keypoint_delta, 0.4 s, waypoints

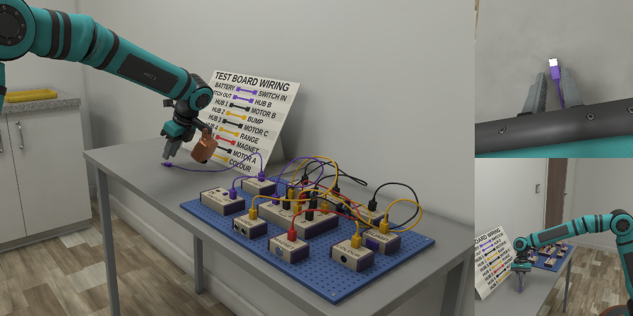R -208 396 1246, -39 89 23, 51 0 86, 22. Camera 1199, 0 31 95, 100 0 0

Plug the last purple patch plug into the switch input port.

R499526502503502499502501499
